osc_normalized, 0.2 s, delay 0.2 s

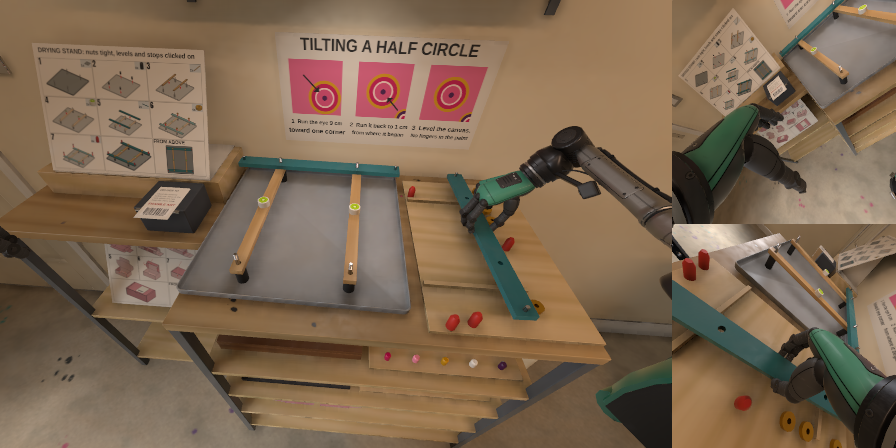R 486 -482 53, 0 0 -100, 28 96 0, 34, tips 16 24 124, 24 72 125, 7 72 125, -9 41 58, -21 41 52. L 399 322 218, 0 -1 -100, -93 37 0, 96, tips 15 12 123, 21 -106 124, 4 -106 125, -13 -107 122, -28 -104 102. Base. Head -15 38. Camera 122 -23 490, 70 -20 -68, -26 -97 2

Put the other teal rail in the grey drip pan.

[-0.003, 0.118, 0.143, 0.008, -0.005, -0.200, 0.61, -0.002, -0.016, 0.010, 0.001, 0.006, 0.000, -0.002, 0.015, 0.005, -0.006, 0.005, -0.005, 0.000, 0.000, 0.000, 0.000, 0.000, 0.000, 0.000, 0.000, 0.000, -1.00, 0.000, 0.000, 0.000, 0.000, 0.000, 0.000, 0.000, 0.000, 0.000, 0.000, 0.000, 0.000, 0.000, 0.000, 0.000, 0.000, 0.000, 0.000, 0.000, 0.000]
